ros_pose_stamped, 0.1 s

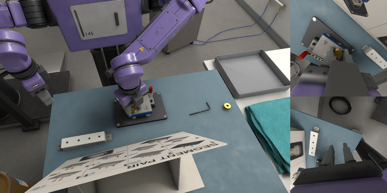R 400 -222 1043, 0 0 -100, -88 -47 0, 30. L 466 58 975, 0 0 -100, 46 -89 0, 33. Base. Camera 817 40 1537, -57 10 -81, 21 98 -2
right_pose: {position: {x: 0.3998, y: -0.2223, z: 1.0429}, orientation: {x: 0.859, y: -0.512, z: 0.001, w: 0.002}}
right_gripper: {position: 0.0297}
left_pose: {position: {x: 0.4664, y: 0.0584, z: 0.9747}, orientation: {x: -0.972, y: -0.235, z: 0.001, w: 0.002}}
left_gripper: {position: 0.0334}
base: {forward: 0.0000, left: 0.0000, turn_left: 0.000}

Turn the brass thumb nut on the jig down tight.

right_pose: {position: {x: 0.3999, y: -0.2220, z: 1.0424}, orientation: {x: 0.859, y: -0.512, z: 0.001, w: 0.002}}
left_pose: {position: {x: 0.4662, y: 0.0580, z: 0.9752}, orientation: {x: -0.925, y: -0.381, z: 0.000, w: 0.001}}
